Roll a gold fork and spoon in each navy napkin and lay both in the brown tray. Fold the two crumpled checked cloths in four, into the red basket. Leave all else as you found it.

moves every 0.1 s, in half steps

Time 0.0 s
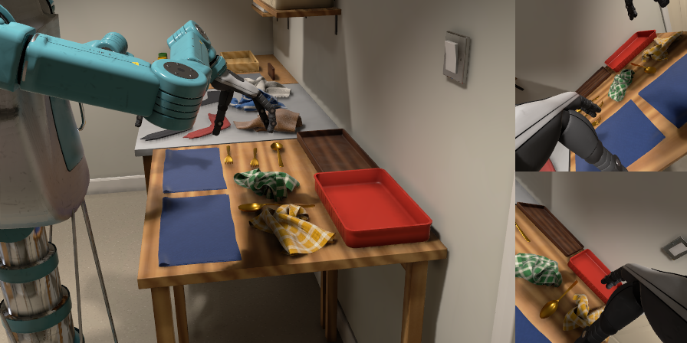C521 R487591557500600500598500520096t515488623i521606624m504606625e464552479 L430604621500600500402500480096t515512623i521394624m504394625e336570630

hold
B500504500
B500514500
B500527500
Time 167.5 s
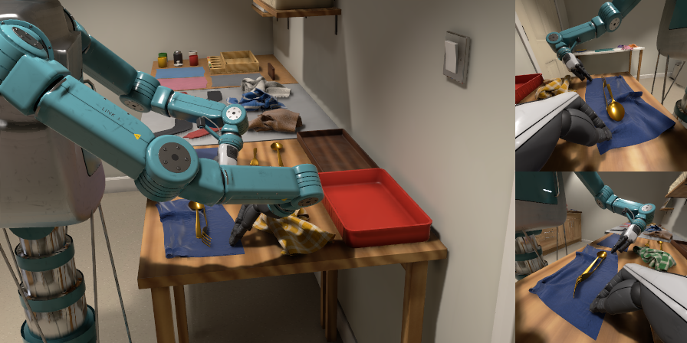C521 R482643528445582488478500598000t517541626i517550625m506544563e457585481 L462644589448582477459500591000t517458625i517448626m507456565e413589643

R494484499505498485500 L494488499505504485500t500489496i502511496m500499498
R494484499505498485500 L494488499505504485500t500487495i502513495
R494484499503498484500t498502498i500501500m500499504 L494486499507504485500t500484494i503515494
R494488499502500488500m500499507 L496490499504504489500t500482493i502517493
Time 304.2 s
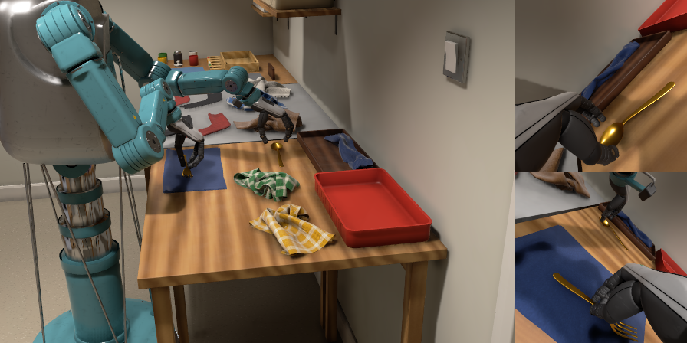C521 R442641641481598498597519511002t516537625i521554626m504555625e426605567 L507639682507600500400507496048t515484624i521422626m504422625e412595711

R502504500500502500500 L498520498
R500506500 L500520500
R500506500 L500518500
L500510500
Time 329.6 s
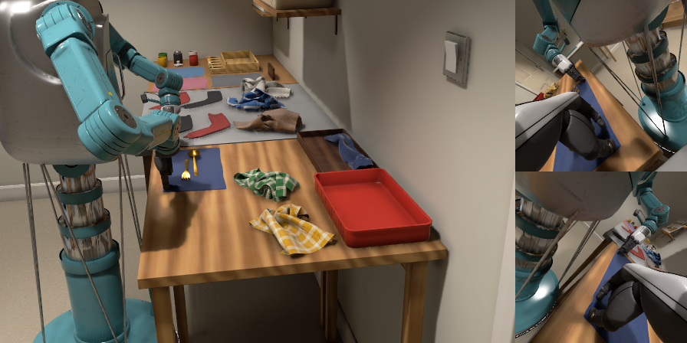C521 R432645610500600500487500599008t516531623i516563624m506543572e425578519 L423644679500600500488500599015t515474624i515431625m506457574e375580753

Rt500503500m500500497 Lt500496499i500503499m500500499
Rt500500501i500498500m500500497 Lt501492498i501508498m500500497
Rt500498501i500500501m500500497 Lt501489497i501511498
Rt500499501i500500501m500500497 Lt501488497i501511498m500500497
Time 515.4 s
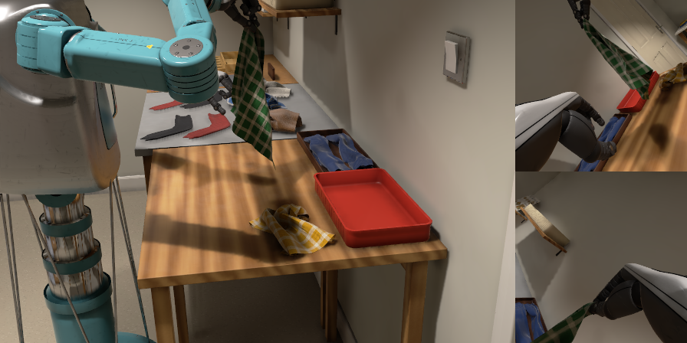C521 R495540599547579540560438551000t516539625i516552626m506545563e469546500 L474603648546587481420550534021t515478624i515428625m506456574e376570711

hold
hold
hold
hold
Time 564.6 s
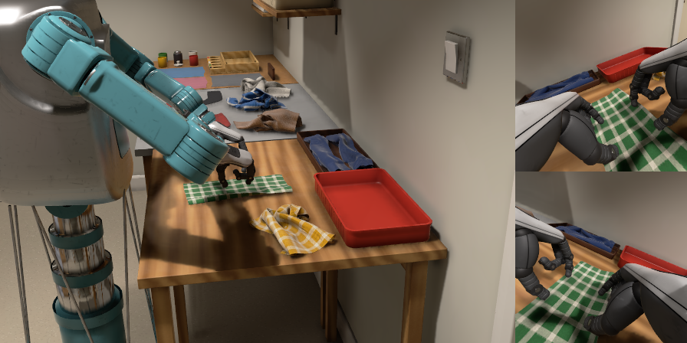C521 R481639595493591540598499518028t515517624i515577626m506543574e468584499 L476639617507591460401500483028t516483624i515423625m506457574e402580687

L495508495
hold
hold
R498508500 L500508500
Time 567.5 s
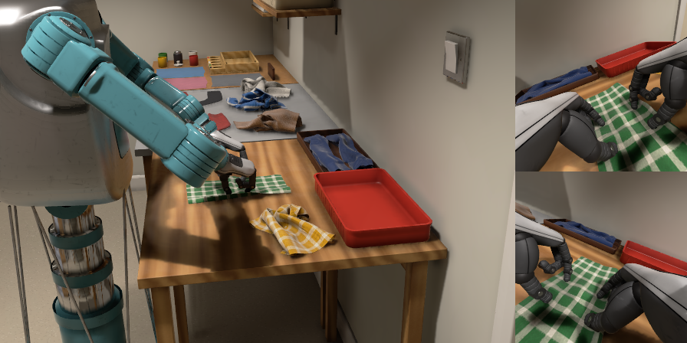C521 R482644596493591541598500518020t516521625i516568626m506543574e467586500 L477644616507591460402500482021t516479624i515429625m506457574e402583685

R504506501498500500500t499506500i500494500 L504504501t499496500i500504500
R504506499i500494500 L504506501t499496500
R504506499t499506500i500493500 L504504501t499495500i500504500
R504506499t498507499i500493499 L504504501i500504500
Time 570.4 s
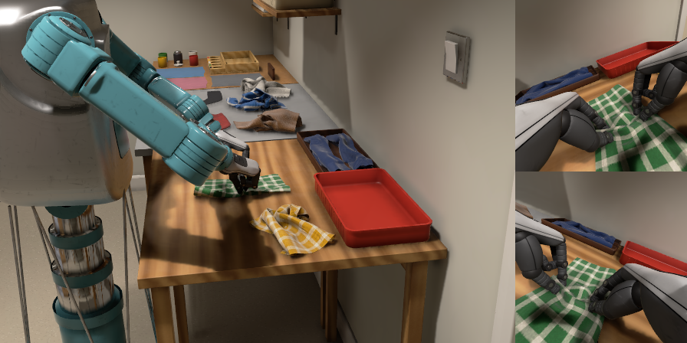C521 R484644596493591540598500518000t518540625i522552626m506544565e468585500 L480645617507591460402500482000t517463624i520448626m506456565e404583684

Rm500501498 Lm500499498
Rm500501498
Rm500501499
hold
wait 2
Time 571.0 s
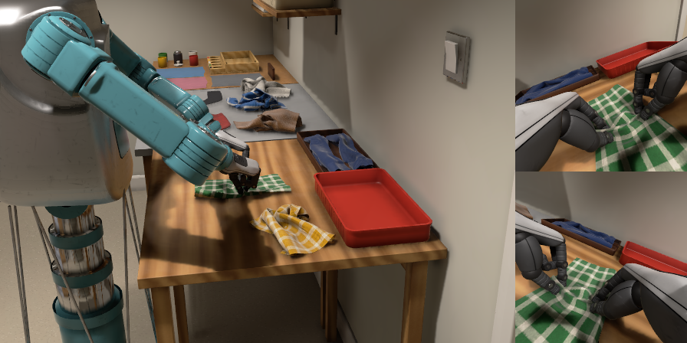C521 R484644596493591540598500518000t516540625i520552626m506545563e468585500 L480645617507591460402500482000t517463624i520448626m506455563e404583684

R500496500 L500494500
R500488500 L500486502
R500480500t500517494i499485494 L500480502
R500478498t500512496i498490496 L500478500
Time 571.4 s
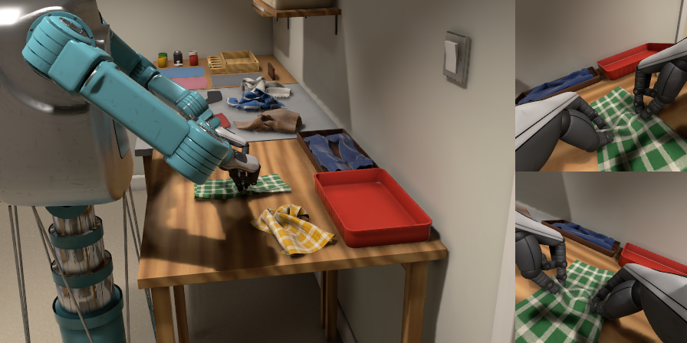C521 R484641596493591540598500518000t515540625i518553626m506545563e468584500 L480641617507591460402500482000t517463624i520448626m506455563e404582685

R500478498t500510497i498492497 L500478500
R500480500 L500480500
R500480500 L500480500
R500478500 L500478502500502500500
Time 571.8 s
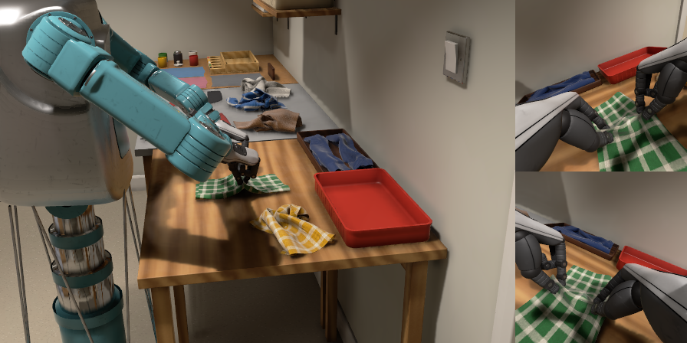C521 R484637595493591540598500518000t514540625i516553626m506545563e469583499 L480637617507591460402500482000t517463624i520448626m506455563e404580686

R500478500m500500501 L500478502
R500480500e508486500 L500480500
R500480498 L500480500
R500480498 L500480500
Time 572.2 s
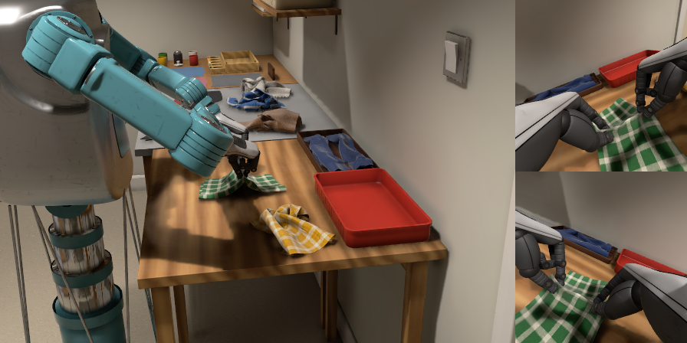C521 R484632595493591540598500518000t514540625i516553626m506545564e471580499 L480632617507591460401500483000t517463624i520448626m506455563e404578687

R500488500 L500488500
hold
hold
R500486500 L502484500500500498500
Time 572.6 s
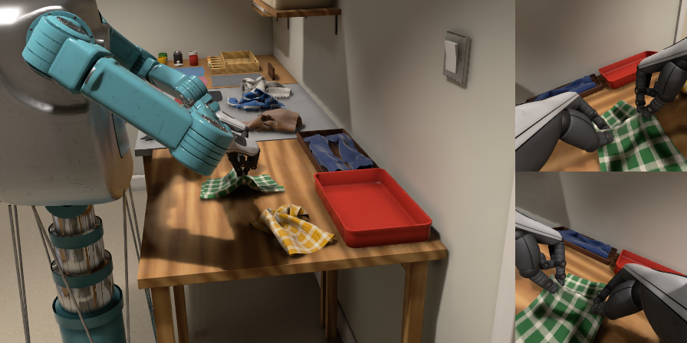C521 R484631595493591540598500518000t514540625i516553626m506545564e471580499 L480631617507591460401500483000t517463624i520448626m506455563e404578687

R500470500500500498500 L502470500
R500464500 L502464500500500498500
R500464500500500498500 L502466500500498498500
R500464500500500498500e512482501 L502464500499500496500
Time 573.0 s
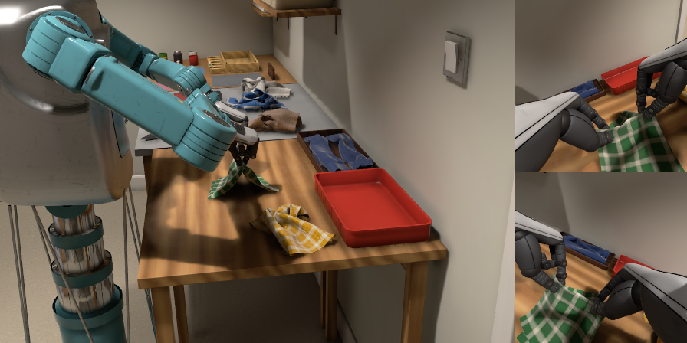C521 R484623595494591540598498518000t514540625i516553626m506545564e473577499 L480623617509591460402502482000t517463624i520448626m506455563e405575689

R500466498500500498500 L502464500
R502466500501500496500 L504466499501500496500e509484506
R504466499501500496500 L507466497
R509466498501500494500 L509468498501500494500
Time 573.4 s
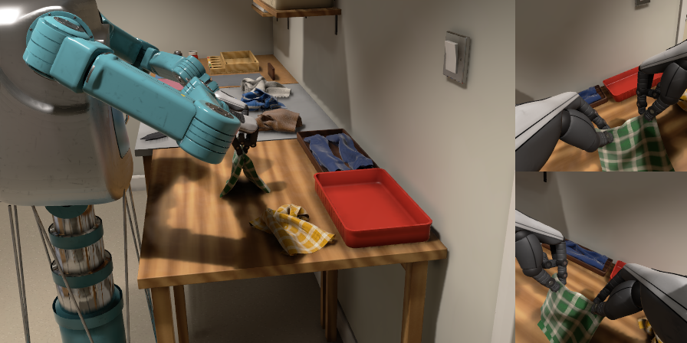C521 R485616595497591541598495518000t514540625i516553626m506545564e475574499 L482616617511591461402505482000t517463624i520448626m506455563e406572690

R513468495502500490500 L513468495502500490500
R515470495502500490500 L516470493502500490500
R516470493502500490500 L516470493502500490500
R515470495502500490500 L515468495500500490500
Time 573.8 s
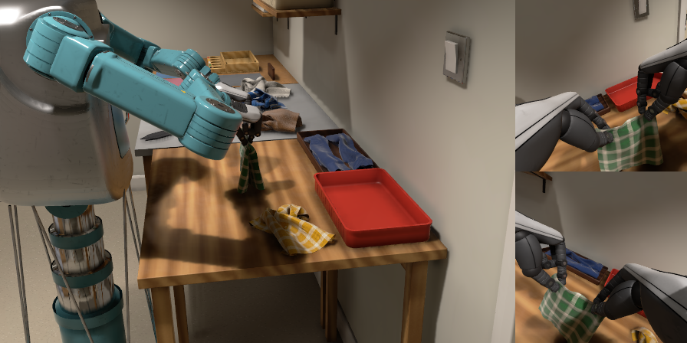C521 R489609594504591542598488518000t514540625i516553626m506545564e476572497 L485609616518591462402512483000t517463624i520448626m506455563e408572689

R515470495500500490500e510482494 L515468495500500490500
R518474492500500490500e508480492 L520474492502500490500
R523480491502500490500 L523482491502500490500
R527486490502500492500 L527486490502500490500
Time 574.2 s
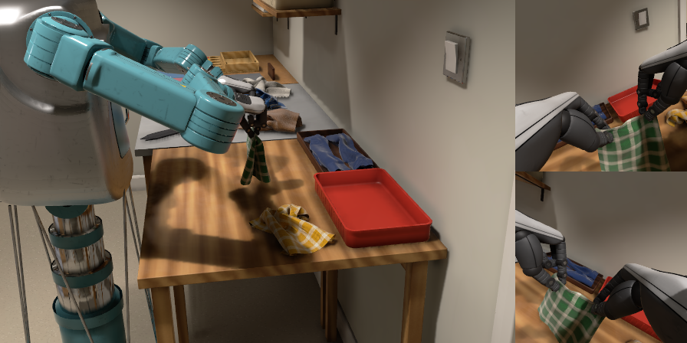C521 R493604592510590543597481518000t514540625i516553626m506545564e477568495 L490604615525590463403519483000t517463624i520448626m506455563e411572688

R529488488502502492500 L529488488502500492500
R531490489502502492500 L531490489502500492500
R531490489502502492500 L532492487500502492500
R532490487502500490500 L532492487500502490500
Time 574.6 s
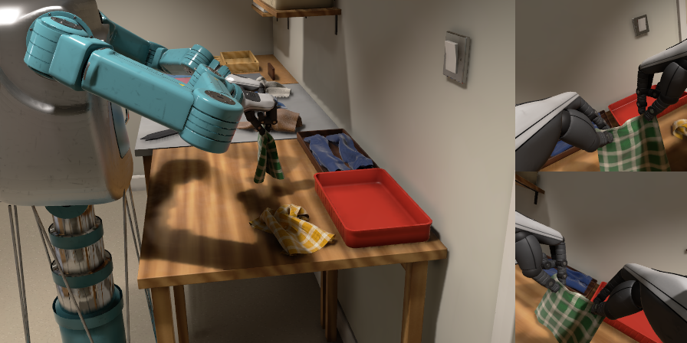C521 R500601590516588544595475516000t513540625i516553626m506545564e477567492 L497602612530588463405525484000t517463624i520448626m506455563e415574685

R532492487502500490500 L531490489502500490500
R529492488502502492500 L531490489502500492500
R529492488502502492500e501488488 L531490489502500492500e523498487
R531490489502500492500 L532490487502502492500
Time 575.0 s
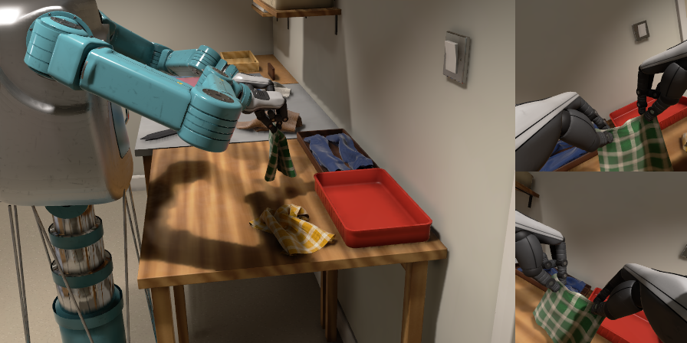C521 R507599587522587545594469515000t513540625i516553626m506545564e477565488 L504599609535587465406532484000t517463624i520448626m506455563e420575682

R529492488500500492500 L529492488502502492500
R518494492 L518494494499500494500
R505498497500500498500 L504498499
hold
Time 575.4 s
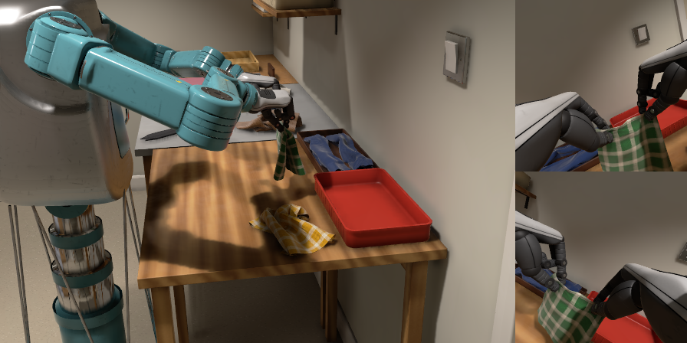C521 R510599586524586545593466515000t513540625i516553626m506545564e476564487 L507598608538585464407535485000t517463624i520448626m506455563e422575680

hold
R500500500
hold
L500500500
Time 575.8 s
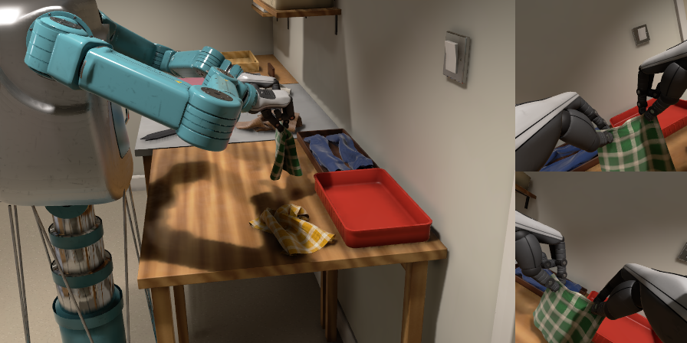C521 R510599586524586545593466515000t513540625i516553626m506545564e476564487 L507598608538585464407535485000t517463624i520448626m506455563e422575680

hold
hold
hold
hold
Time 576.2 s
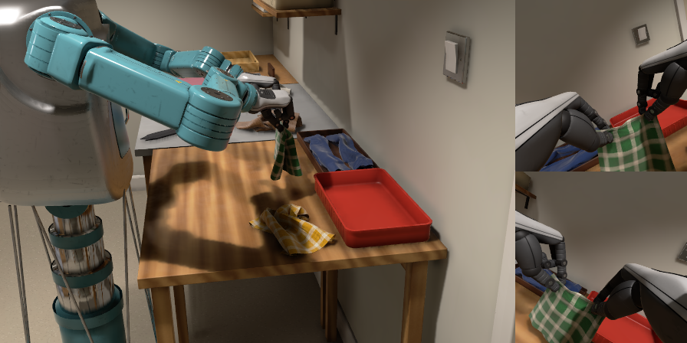C521 R510599586524586545593466515000t513540625i516553626m506545564e476564487 L507599608538585464407535485000t517463624i520448626m506455563e422575680

hold
hold
hold
hold
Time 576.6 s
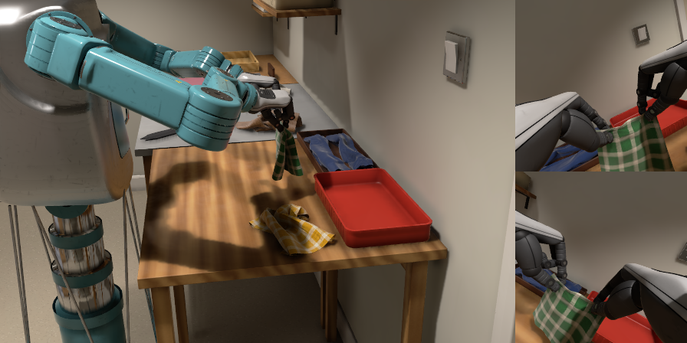C521 R510599586524586545593466515000t513540625i516553626m506545564e476564487 L507598608538585464407535485000t517463624i520448626m506455563e422575680

hold
hold
hold
hold
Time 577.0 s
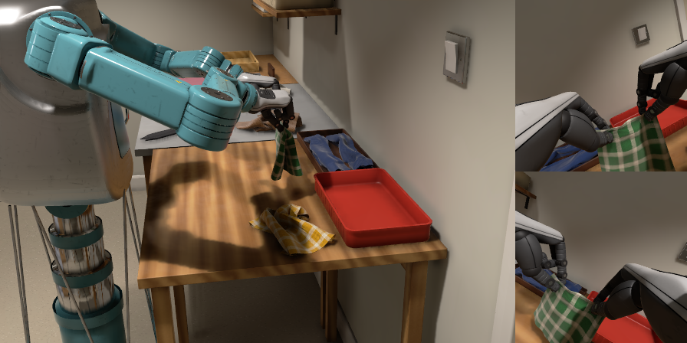C521 R510599586524586545593466515000t513540625i516553626m506545564e476564487 L507598608538585464407535485000t517463624i520448626m506455563e422575680

hold
hold
hold
hold
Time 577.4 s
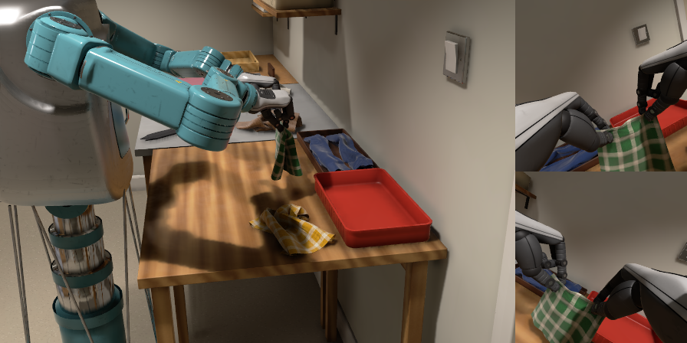C521 R510599586524586545593466515000t513540625i516553626m506545564e476564487 L507598608538585464407535485000t517463624i520448626m506455563e422575680

hold
hold
hold
R516498493500498498500 L516498493502498498500
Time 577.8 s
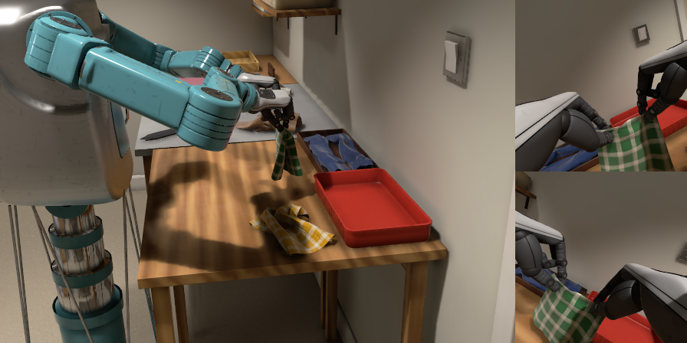C521 R510599586524586545593466515000t513540625i516553626m506545564e476564487 L507598608538585465408535484000t517463624i520448626m506455563e422575680

R534496485501498496500 L532498487503498497500
R543496481501498494500 L537498482501498494500
R541498483501496494500 L536496484501496494500
R541496483501496494500 L536496484501496494500
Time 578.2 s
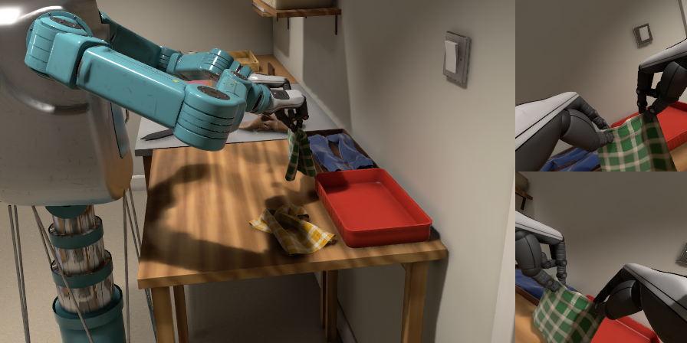C521 R519598582527585546591462517000t513540625i516553626m506545564e476563483 L515598604542584467409538483000t517463624i520448626m506455563e427577675

R541496483501496494500 L536496484501496494500
R541496483501496494500e499488485 L536496484501496494500
R541496483501498494500e499488487 L536496484501496494500
R538496484501498494500e498490489 L536496484501496494500
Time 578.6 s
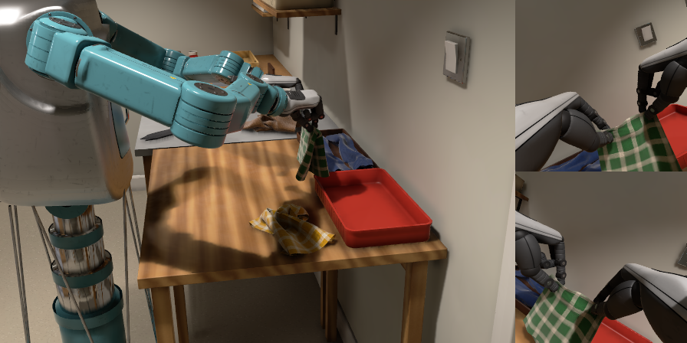C521 R528597578529583548589458519000t513540625i516553626m506545564e475561480 L524597601546583469411542481000t517463624i520448626m506455563e432578668

R539496482501496494500 L535496483501496494500
R539498482501496494500 L535498483501496494500
R541498483503496495500 L536498484
R540498484501496494500 L536496486501496494500e522494474
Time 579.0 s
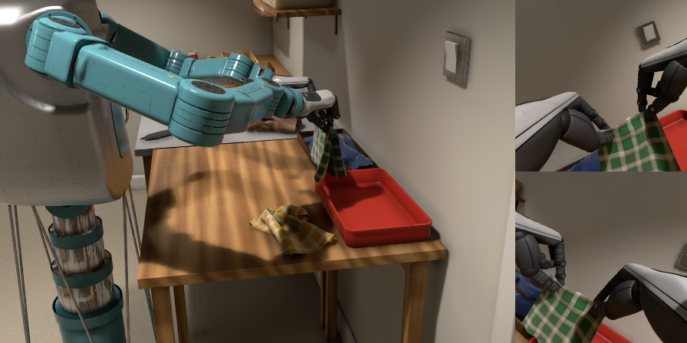C521 R537596575531581550586454521000t513540625i516553626m506545564e475559478 L532596597550582471413545479000t517463624i520448626m506455563e437578661

R542498487501496494500 L538496488501496494500
R543498491501496494500 L537500490501496494500
R543500493501496494500 L539500490501494494500
R543500493503494497500 L539500492501494494500
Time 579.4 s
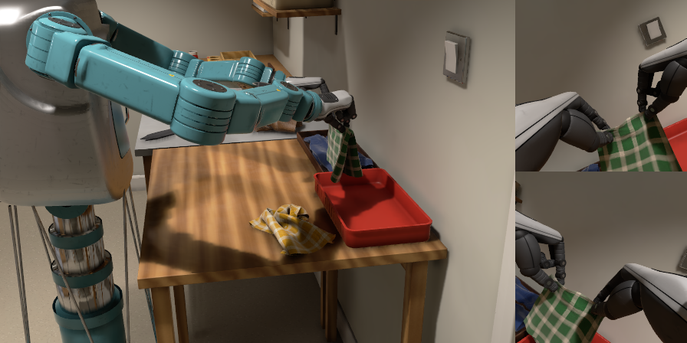C521 R546596573532579552583450524000t513540625i516553626m506545564e475559479 L540596595554580474416549476000t517462624i520448626m506455563e441577655

R544500494503494497500 L539500492501494494500
R544500494501494494500 L539500492501494494500
R543500493501496494500 L539500492503494497500
R543500493501496494500 L539500490503494497500
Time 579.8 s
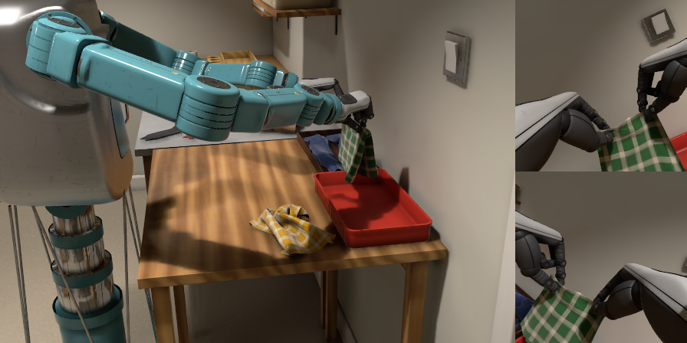C521 R556596572533577554581447527000t513540625i516553626m506545564e477559482 L549596593558578477419552474000t517462624i520448626m506455563e445576647

R543500493501494494500 L539500490501494494500
R543502493501494496500 L539500492501494494500
R544502494501494496500 L539500492501494494500
R544500494503494495500 L539500492501494494500e518480457
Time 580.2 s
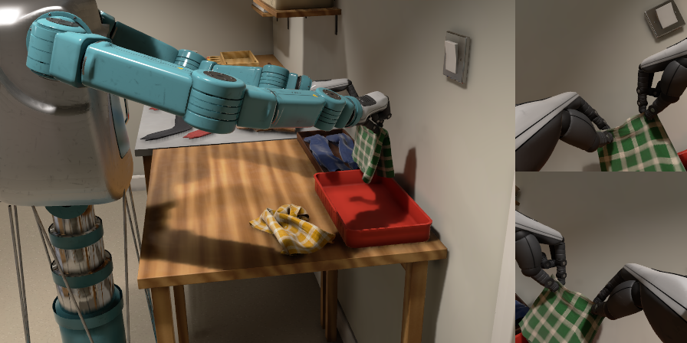C521 R565596570533576556577444530000t513540625i516553626m506545564e479557487 L557596592562576480422556471000t517462624i520448626m506455563e449574638

R541502493503496495500 L537500492501494494500e519474461
R526500495501498496500t503512496i502489496 L522500495e514480474
Rt502511497i501491497 Le504494491
hold
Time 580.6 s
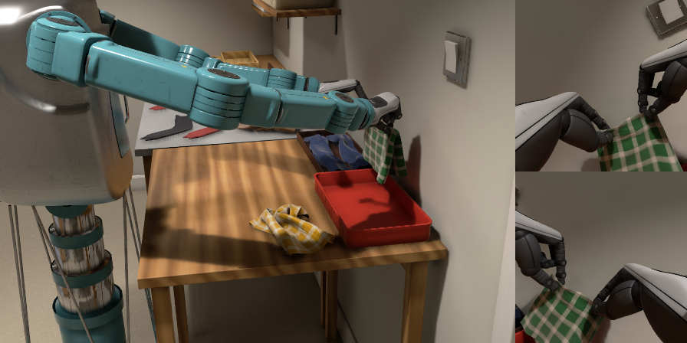C521 R570596569533575558576442531000t513540625i516553626m506545564e480557492 L561596591564575482424557469000t517462624i520448626m506455563e451571633

hold
hold
hold
hold
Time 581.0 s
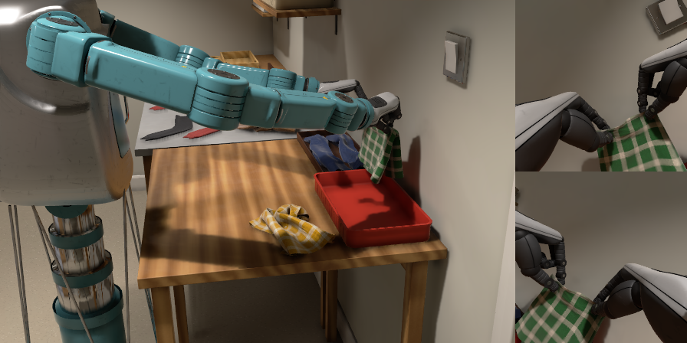C521 R570596570534575558576442531000t513540625i516553626m506545564e480557492 L561596591564575482424557469000t517462624i520448626m506455563e451571633

hold
R500506500 L500504500e497516493
R502520500500500502500e504516499 L502518498e488552479
R502538500e507532495 L502536498e483584465
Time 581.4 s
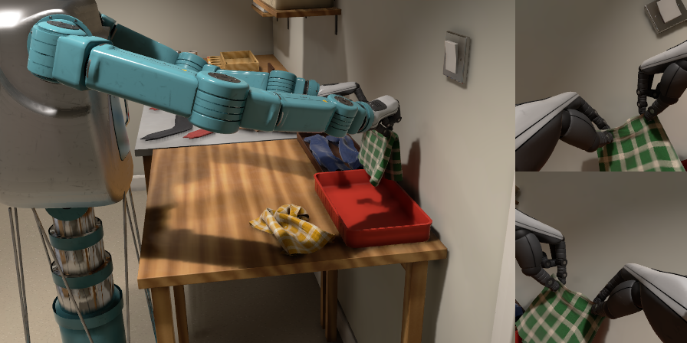C521 R570599570533575557576443531000t513540625i516553626m506545564e481559492 L561599590563575482424557470000t517462624i520448626m506455563e450575631

R502548500e506546491 L502550502e480594461
R500546500e507550489 L502548502e481586459
R498538500e505546487 L500538502e485576458
R498522498e505536487 L498522500e487560458
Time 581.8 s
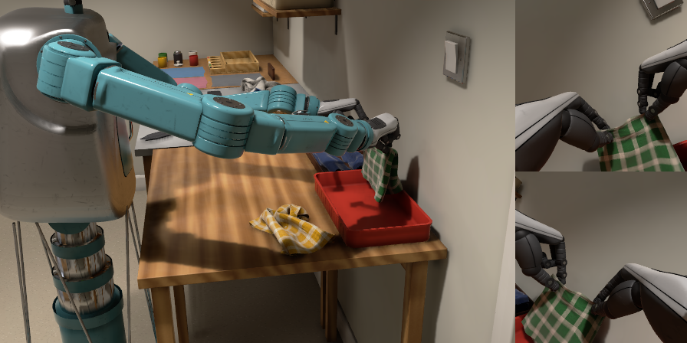C521 R570608570533575557576443531000t513540625i516553626m506545564e482569490 L561608591563575482424557470000t517462624i520448626m506455563e446594622

R500504500e502520492 Le488532462
Re498506498 L500498502
hold
hold
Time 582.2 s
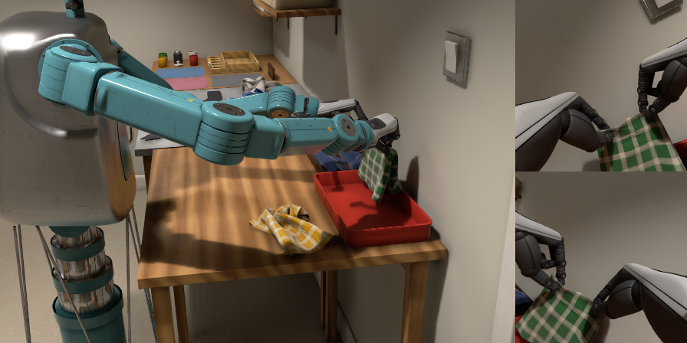C521 R569608570533575558576443531000t513540625i516553626m506545564e482572489 L561608591564575482424557469000t517462624i520448626m506455563e444598617

hold
hold
hold
hold
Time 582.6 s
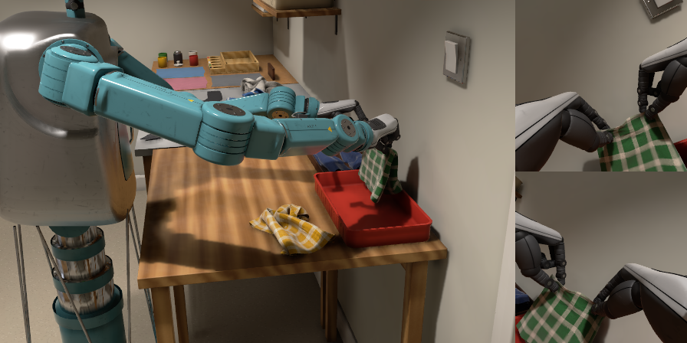C521 R570608570533575557576443531000t513540625i516553626m506545564e482572489 L561609591564575482424557469000t517462624i520448626m506455563e444598618

L500500500
hold
hold
hold
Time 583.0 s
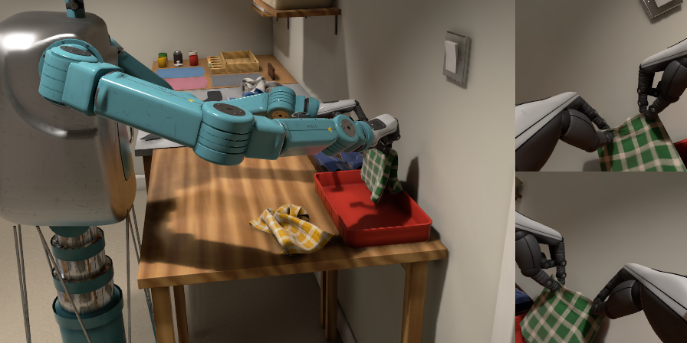C521 R570609570533575557576443531000t513540625i516553626m506545564e482572489 L561609591564575482424557469000t517462624i520448626m506455563e444598618

hold
hold
hold
hold
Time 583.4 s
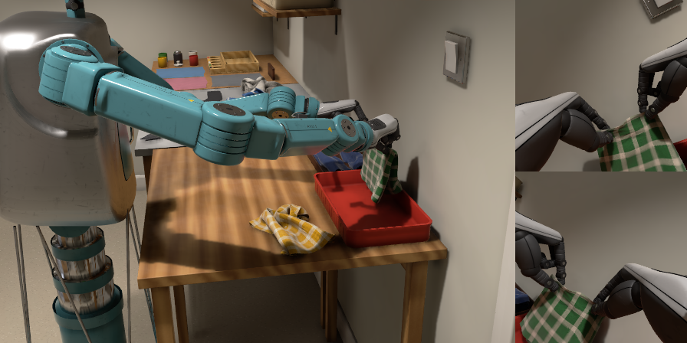C521 R570609570533575557576443531000t513540625i516553626m506545564e482572489 L561609591564575482424557469000t517462624i520448626m506455563e444598618

hold
hold
hold
hold
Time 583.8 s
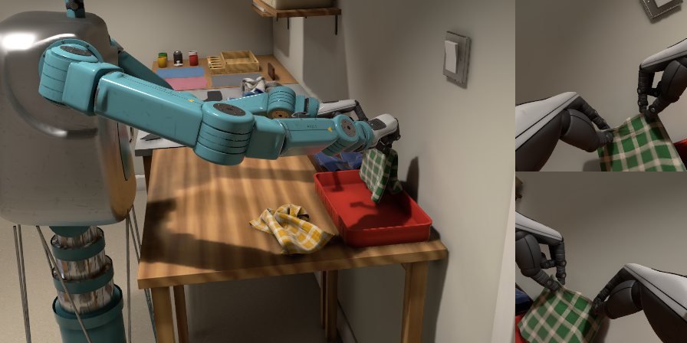C521 R570609570533575557576443531000t513540625i516553626m506545564e482572489 L561609591564575482424557469000t517462624i520448626m506455563e444598618

hold
hold
R508502500501500496500 L507504497500500498500
R519504498501502494500 L515508497501500496500
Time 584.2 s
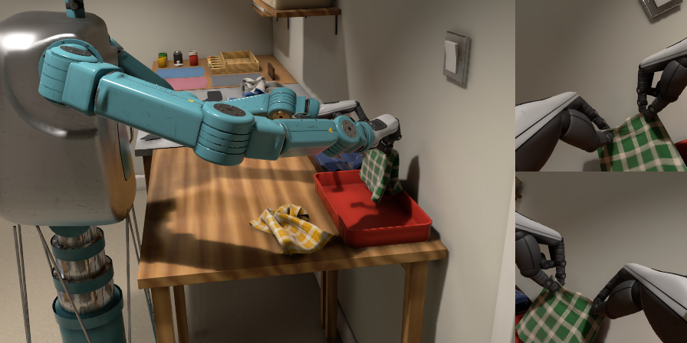C521 R571609569534574558575442530000t513540625i516553626m506545564e482572490 L562609591564574482424558470000t517462624i520448626m506455563e445598617

R523506499501502494500 L518510500501500496500e516482504
R522506501 L518510500501500496500e517480508
R518506500501502496500 L518510500503502497500e516480502
R515508499503504495500 L518512500503502497500e515480497
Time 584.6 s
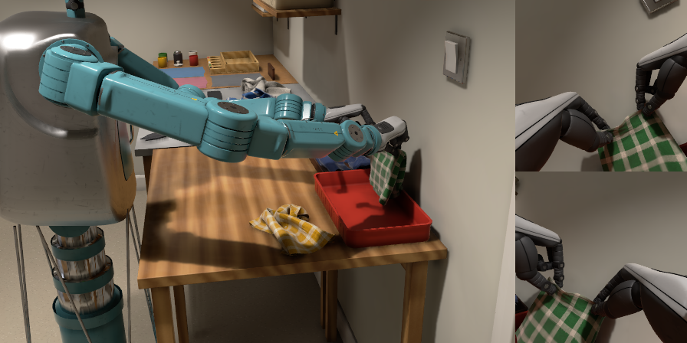C521 R575610569537573558574439529000t513540625i516553626m506545564e483573494 L567611591566573483426561471000t517462624i520448626m506455563e448594617

R502514498503506497500 L513512499501502496500e512484501
R490516498501506496500 L506516499500504498500e507492506
R482516496501508496500 L500518500500508498500e502500511
R483516494500510498500 L496522499500508498500e499506514
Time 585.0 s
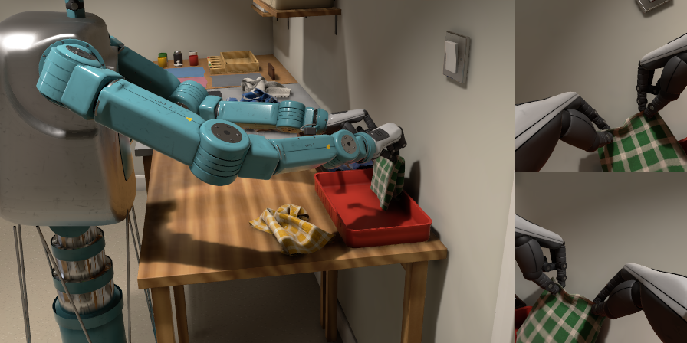C521 R573613569542571557574437524000t513540625i516553626m506545564e479582494 L568615590567572481426562474000t517462624i520448626m506455563e449592618

R482514496500508500500 L492520500500508498500e494510517
R480512498500508500500 L488516499500510498500e493514521
R478512497500508500500e475538494 L486514499500510500500e492516525
R479512495500508500500e477534495 L484514498500510500500e492514527
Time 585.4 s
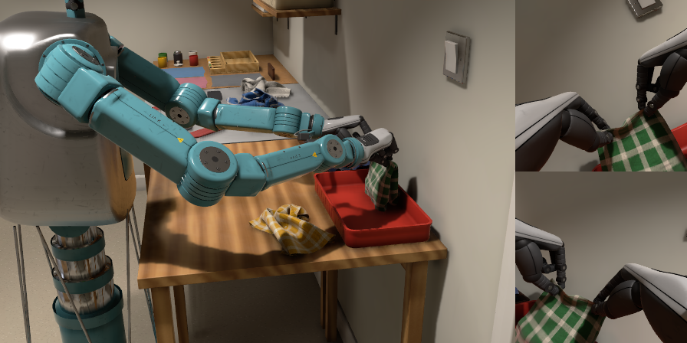C521 R569616568545571554575437520000t513540625i516553626m506545564e473592493 L565618590566571476425563479000t517462624i520448626m506455563e448594623

R480512496500508498500e473534500 L484514496500510500500e492512527
R482512496500506500500e474534505 L486512499500510500500e492510525
R488506497500504500500e483522502 L490508500e496506516
hold
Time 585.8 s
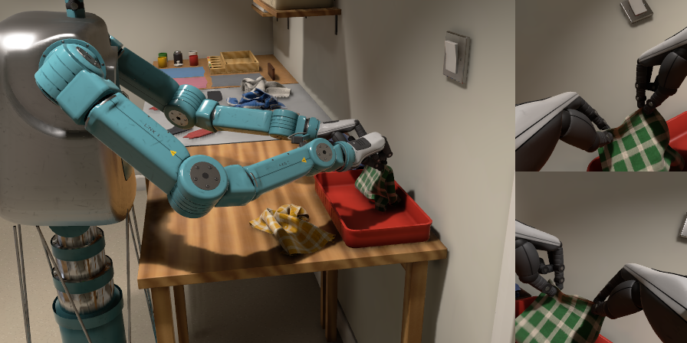C521 R566618567548571552576437517000t513540625i516553626m506545564e469598493 L562620589565571473424563483000t517462624i520448626m506455563e447596628

R500500500 L500500500
hold
hold
R500500500
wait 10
R506490501 L504492501
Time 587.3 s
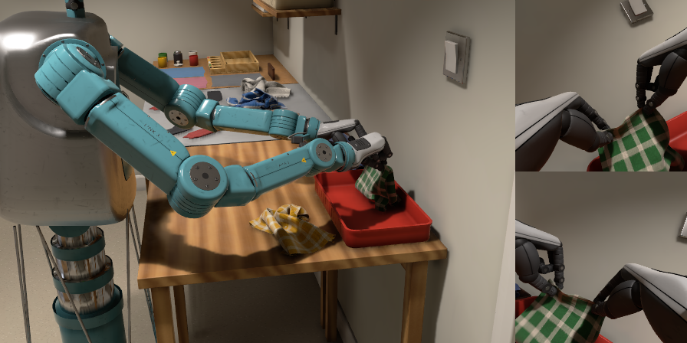C521 R566618567548571552576437517000t513540625i516553626m506545564e468598493 L562620590565571473424563483000t517462624i520448626m506455563e447596628

R510480502500498500500 L506482501500498500500
R512476503500496502500 L506478501e510488510
R512476503 L506480501500498500500e511486513
R512476503502496500500 L508480502500496500500e510484508
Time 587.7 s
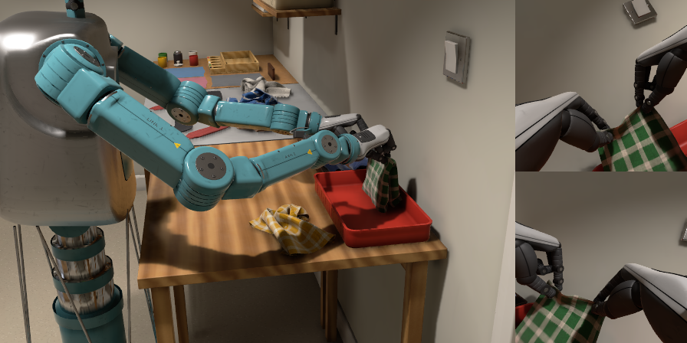C521 R569613568547571553576437518000t513540625i516553626m506545564e472594492 L564616590565571474424563482000t517462624i520448626m506455563e448594629

R512478503502496500500 L508480502e511486505
R518484504500494500500 L510482500500496500500e511484498
R523490505500492500500 L514486501500492500500e513480489
R526494504500490500500 L518488500500490500500e515476479
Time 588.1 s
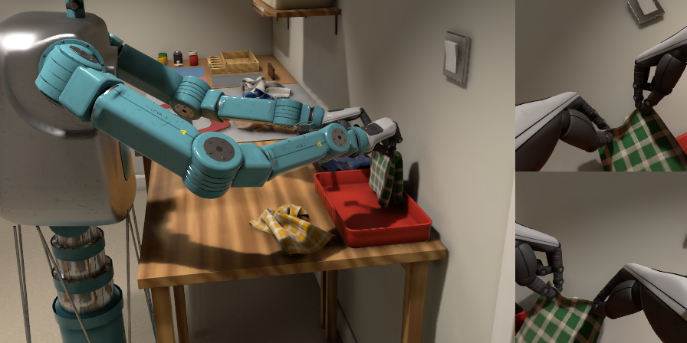C521 R572610569544571555575437521000t513540625i516553626m506545564e477586492 L566613590566571476425563479000t517462624i520448626m506455563e451590629

R527494500500490500500 L519490498500490500500e514476474
R526498502500492502500 L520494500500492500500e514472472
R528502502 L522500501500494500500e515468469
R528506504500496500500 L524504501500494500500e517458459
